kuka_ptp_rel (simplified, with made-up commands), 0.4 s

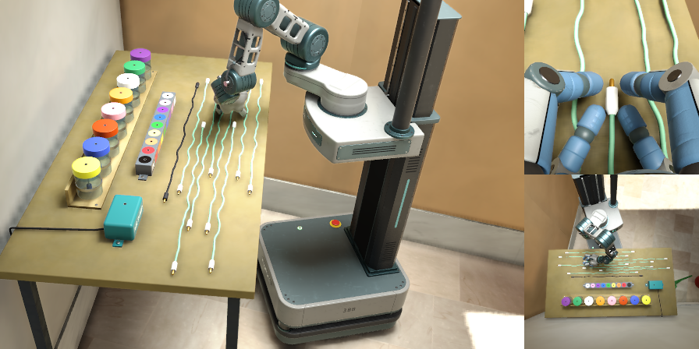R joints 52 -82 46 129 43 41 -103, 355 -232 26, -27 -75 -61, -52 64 -56, 28, tips 0 -24 158, 24 0 157, 0 22 157, -22 0 157. Torso joints 581. Base. Camera 729 1456 1049, -22 -76 -61, -97 23 6

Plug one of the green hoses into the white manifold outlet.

PTP_REL {A1 0.30, A2 -0.08, A3 0.39, A4 0.60, A5 0.23, A6 -1.13, A7 -0.03}
GRIP(31.7)
SET_middle({middle_x 0.0, middle_y -0.4, middle_z 0.5})
SET_ring({ring_x -1.0, ring_y 0.0, ring_z 0.2})
